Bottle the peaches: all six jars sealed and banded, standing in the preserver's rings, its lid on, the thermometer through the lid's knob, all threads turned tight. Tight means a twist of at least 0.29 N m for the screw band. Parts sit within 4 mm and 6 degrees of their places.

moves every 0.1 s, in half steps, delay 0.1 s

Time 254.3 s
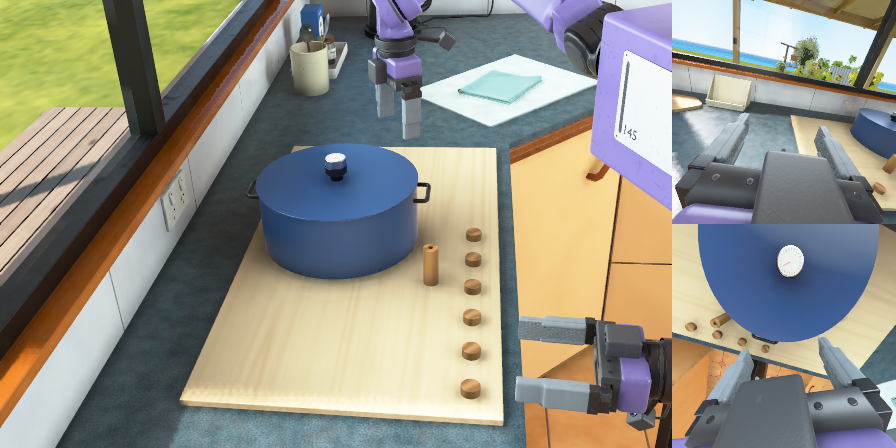C531 R515652573500600500464500593094e566598640 L538655422402500522522500598094e617575413

done
